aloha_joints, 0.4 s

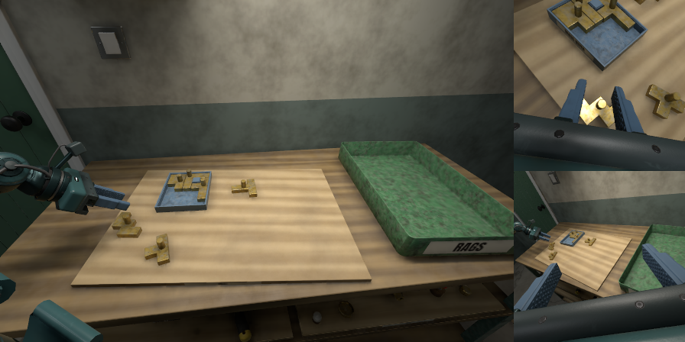R joints 81 81 -46 96 -38 69 -38, 447 -311 410, 43 85 -30, 89 -46 -4, 110. L joints 96 115 -104 107 -64 48 -47, 360 511 91, 62 -31 -72, -45 -89 0, 35. Torso joints 361. Base. Head 23 35. Camera 110 35 467, 76 33 -57, 39 -92 0
[1.679, 2.008, -1.812, 1.874, -1.123, 0.844, -0.823, 0.32, 1.409, 1.408, -0.801, 1.669, -0.668, 1.212, -0.667, 1.00, 0.361, 0.000, 0.000, 0.000, 0.406, 0.602]

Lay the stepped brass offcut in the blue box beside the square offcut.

[1.691, 2.072, -1.831, 1.897, -1.127, 0.883, -0.872, 0.32, 1.408, 1.409, -0.801, 1.670, -0.668, 1.211, -0.667, 1.00, 0.362, 0.000, 0.000, 0.000, 0.404, 0.602]
